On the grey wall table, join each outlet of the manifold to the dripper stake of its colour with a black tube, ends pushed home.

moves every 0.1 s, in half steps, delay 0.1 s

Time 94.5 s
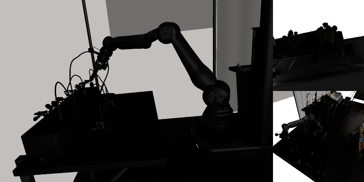C516 R433556520441580496492500600010e543502484

hold
hold
R503528500500500493500
R503538500500500490500
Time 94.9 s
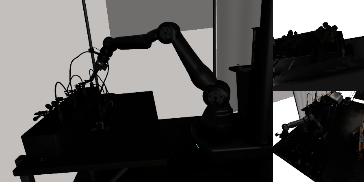C516 R433556520441580496492500600010e543502484

R503546500
R503554500499500488500
hold
R503546500
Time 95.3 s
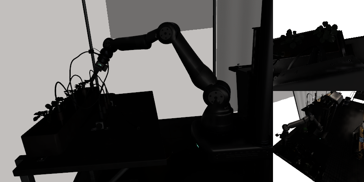C516 R433558520441580496492499600010e543502484

hold
R503542500
R503528500500500490500
R503514500500500493500
R503502500499498498500
R503492500498498501500
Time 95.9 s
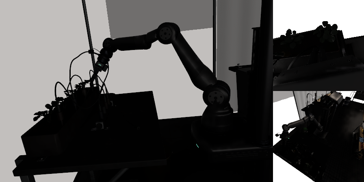C516 R433558520441581496493500600010e543503484

R503490500
hold
hold
R503490500501500502517
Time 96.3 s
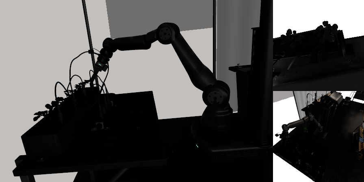C516 R433558520441581495492500600010e543503485

hold
hold
hold
hold
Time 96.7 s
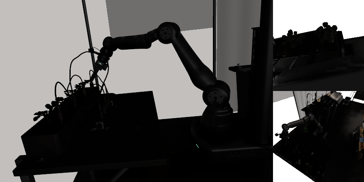C516 R433556520441580495492500600027e543502484

hold
R513496501
R533488501
R554478500496502501500
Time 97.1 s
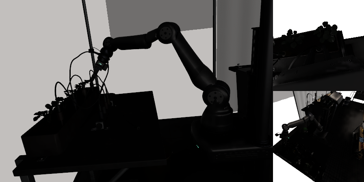C516 R434557520441581495492500600027e544502484

R575472497488504501500
R590472484478508501500
R600474467466510498500
R598478448455512493500
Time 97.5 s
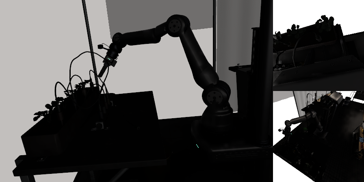C516 R448551519440579490495508600027e556494481

R588486433450514489500
R573494424451514484500
R563498420450512479500
R553500417452510475500
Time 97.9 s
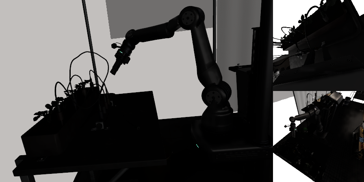C516 R468548505443576469507542591027e569489475

R546504417456510470500
R539506417458510466500
R536508417460510462500
R534510421463508460500
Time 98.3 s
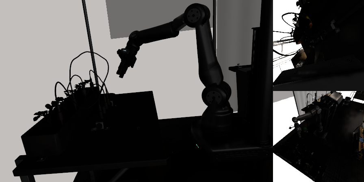C516 R478549487455573448526566570027e573487472

R529514422467506458500
R525516422471506454500
R525518422475506452500
R523520423479506451500
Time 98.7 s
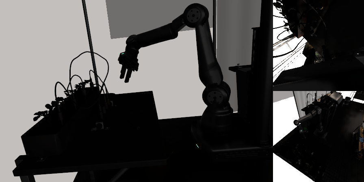C516 R484552470475569433552569551027e571488471

R517522425485504449500
R516526424489504448500
R515530425492504449500
R513536423497504448500
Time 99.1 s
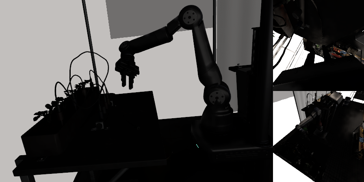C516 R488557453498566425577549540027e565489470

R508544422501502447500
R509552424503502450500
R506558434505502456500
R507556448506500468500
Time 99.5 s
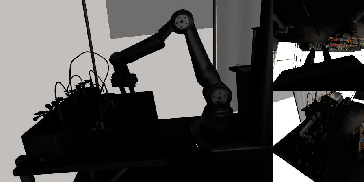C516 R490567435522562425591515538027e553493467

R504550462503500483500
R505532479
R504514495500500500500
hold
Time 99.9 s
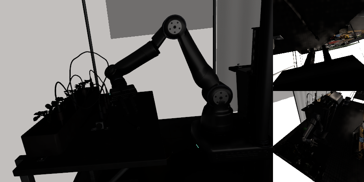C516 R491577427531560426592500538027e545497464

hold
hold
R506510488500498500500
R513522473500494500500
R516530471500490500500
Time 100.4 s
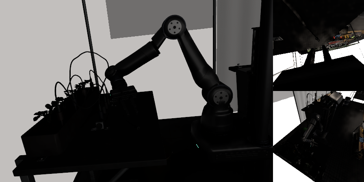C516 R492579426532560426592500539027e545498464

R513532478500492500500
R508530484500494500500
R506528491
R504522495
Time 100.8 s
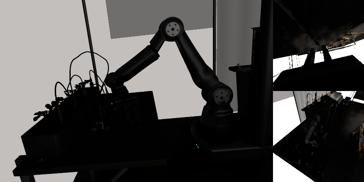C516 R494586420536560429589499545027e541500461

R502514499
R503508500
hold
R501504502
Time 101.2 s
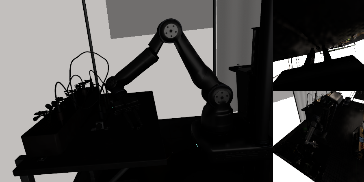C516 R495589419536560428589500545027e540501461

hold
R501504502501498502473
hold
hold
hold
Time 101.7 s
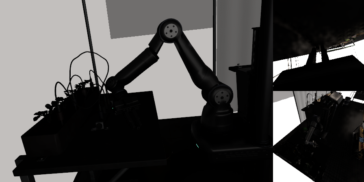C516 R495589420537560429589500546013e540501461

hold
hold
R500500500
R500480500
R500456500500502503500
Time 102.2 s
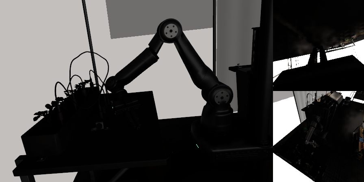C516 R495589420537560429589500546010e540501461

R498434504495504516500
R496424508489506533500
R495426514490506544500
R489430518492506553500
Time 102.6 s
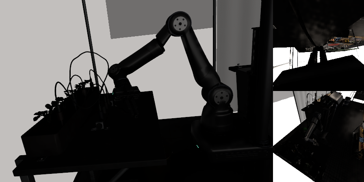C516 R494575420524562425589517542010e550495462

R485444521497506554500
R484456522502506553500
R480462524507506554500
R477470527513506555500
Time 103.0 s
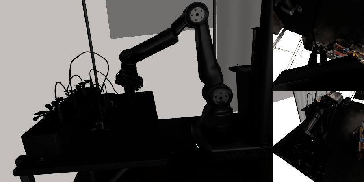C516 R490563425494565424576552539010e568488463

R477476529519506553500
R475480530525504551500
R472484530530504545500
R471488531533504542500
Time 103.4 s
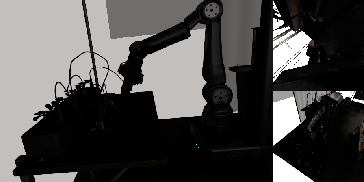C516 R485558431465568436552571547010e582485461

R469492535538502539500
R466496538543502535500
R463500537547502530500
R461504538549502526500
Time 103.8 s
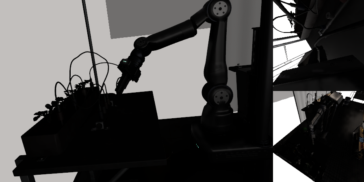C516 R477556439445572457533566567010e589485461

R459506539553502521500
R460510539554500513500
R457514539555498507500
R456518537556498501500
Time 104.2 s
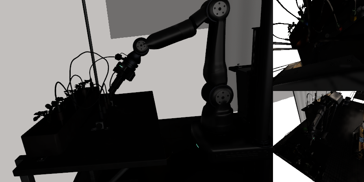C516 R468558447435575486526538589010e587485460

R458520533549500496500
R464520529540500493500
R472520523530498493500
R481518514519498496500
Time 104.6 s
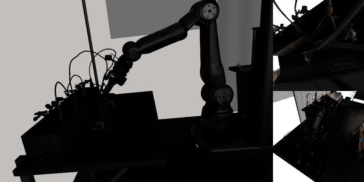C516 R460563453437577511525506597010e576486458

R489512508
R495506504
hold
hold
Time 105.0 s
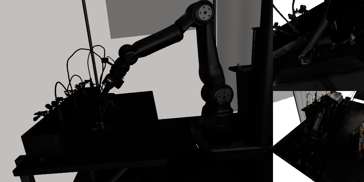C516 R457565455438577516524500597010e571487457

hold
hold
hold
hold
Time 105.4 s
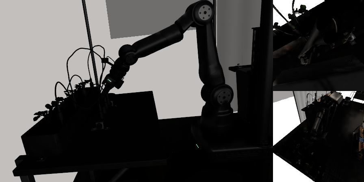C516 R457565455438577515524500597010e571487457

hold
hold
R503512500
R506526501
R504526502
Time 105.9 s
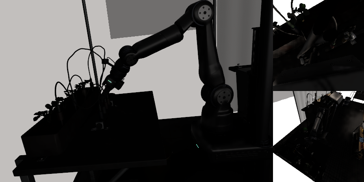C516 R457567455438577515524500597010e571487457

R501518502
R501520502500500497500
R500522500499500496500
R501518502
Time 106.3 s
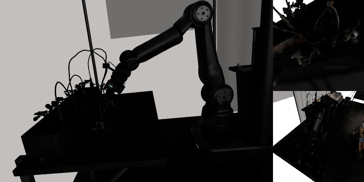C516 R458571455439577515524500597010e569488457

hold
hold
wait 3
R501526502500500493500
R501536502499500491500
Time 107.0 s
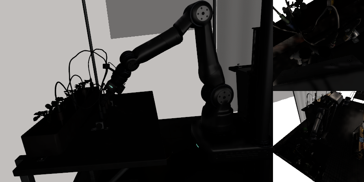C516 R458572455438577515524500597010e569488457

R501542502499500491500
R501544502499502491500
R501546502
hold
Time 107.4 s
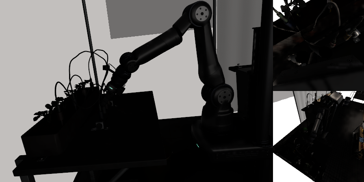C516 R458574455439577515525500597011e567488457

hold
R501538502
R501524502499500491500
R501508502498500494500
R501496502499500498500
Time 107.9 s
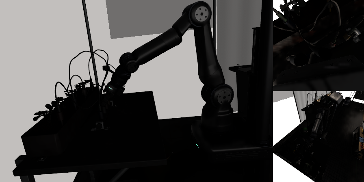C516 R458574455439578515525500597010e567488457

R501488502501500502500
R501486502
hold
hold
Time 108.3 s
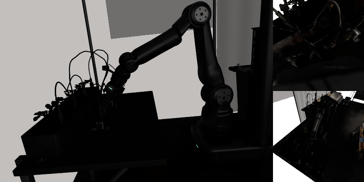C516 R457574455440578515524500597010e568488457

R503486500501500504516
hold
R504490502
hold
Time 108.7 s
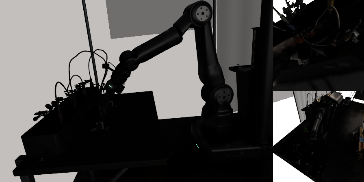C516 R458571454438577515524500597026e569488457

R512500499
R531492495
R551480492
R569470489
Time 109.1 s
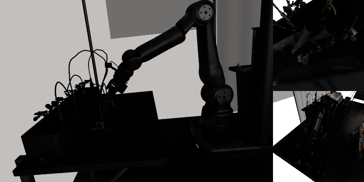C516 R462570454438577516525500597026e572487457

R579460492501498504500
R586446499503496510500
R579440507503494515500
R568438515503492515500
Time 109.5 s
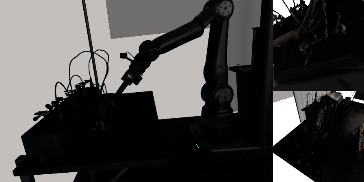C516 R479560452434573515522500597026e591485461

R550444518502494513500
R534454520501498509500
R522470516
R508486507
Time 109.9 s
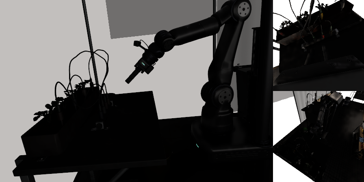C516 R489549456427567514519500598026e611488465

hold
R498502501
hold
R500500500500498500540
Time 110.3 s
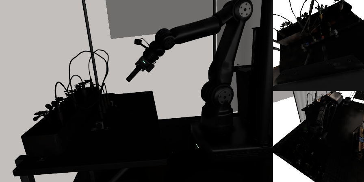C516 R490548457427567514519500598026e613488465

R500500500500498500540
R500500503500500500540
R500500503500500500540
R500500500500500500540
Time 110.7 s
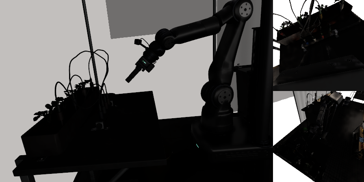C516 R490548457427567514518500598055e613488465

R500500500500500500540
R500500500500500500540
R500500500500500500532
hold
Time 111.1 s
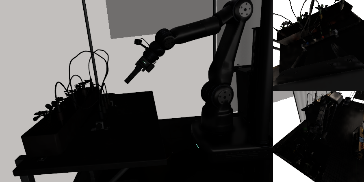C516 R490548456427567514518500598091e613488465

hold
hold
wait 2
R500498503
hold
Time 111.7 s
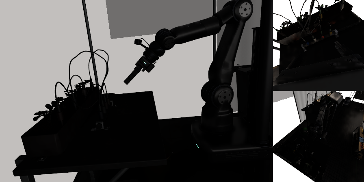C516 R490548456427567514518500598110e613488465

hold
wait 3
R498502501
hold
hold
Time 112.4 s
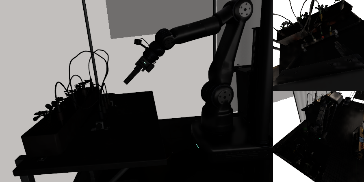C516 R490548457427567514518500598110e613488465

hold
hold
hold
hold
